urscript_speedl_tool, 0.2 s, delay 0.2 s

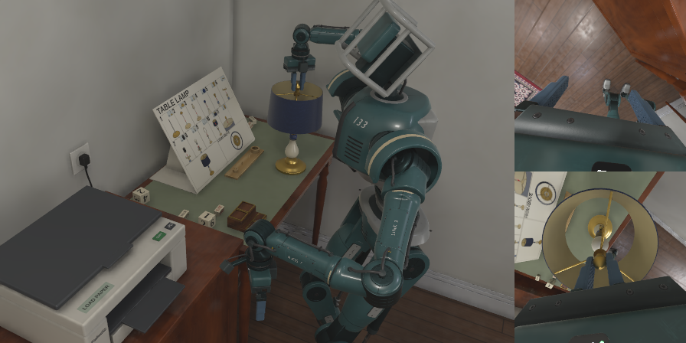R 185 802 1881, 0 100 0, 95 0 32, 22. L 37 1005 974, 0 100 -1, -13 1 99, 110. Base. Camera 1885, 2 54 84, 100 -4 0

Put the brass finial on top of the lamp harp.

speedl(in_tool([0.000, 0.000, 0.000, 0.00, 0.00, 0.00]), a=5) # right
rq_move(216) # right
speedl(in_tool([0.000, 0.000, 0.000, 0.00, 0.00, 0.00]), a=5) # left
rq_move(0) # left
set_base([0.000, 0.000, 0.00])
